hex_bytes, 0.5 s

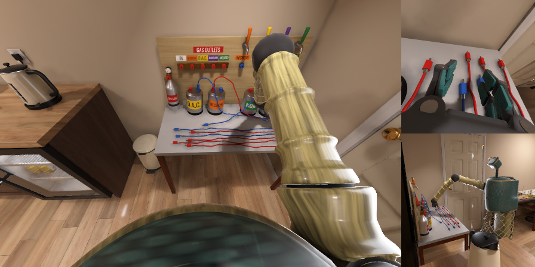R 570 614 703, 79 58 -19, -23 0 -97, 58. Base. Camera 686, 0 72 69, 100 0 0

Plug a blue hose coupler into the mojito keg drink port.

6BC7B38D281D81E7F2BC8800800800
